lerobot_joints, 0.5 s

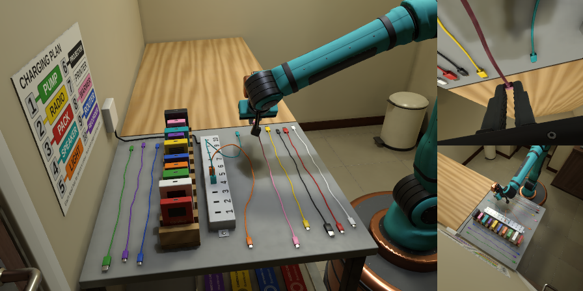R joints 4 -3 118 -45 71 105, 583 -189 883, -2 -67 -75, 100 -3 -1, 11. Base. Camera 774 774 1399, -6 -85 -53, -99 10 -4
{"j1.pos": 4.4, "j2.pos": -3.5, "j3.pos": 117.9, "j4.pos": -44.9, "j5.pos": 70.5, "j6.pos": 104.8, "grip.pos": 10, "forward.pos": 0.0, "left.pos": 0.0, "turn_left.pos": 0.0}

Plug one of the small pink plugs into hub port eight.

{"j1.pos": 13.9, "j2.pos": 3.3, "j3.pos": 100.6, "j4.pos": 1.4, "j5.pos": 75.8, "j6.pos": 76.6, "grip.pos": 0, "forward.pos": 0.2, "left.pos": 0.1, "turn_left.pos": 0.0}
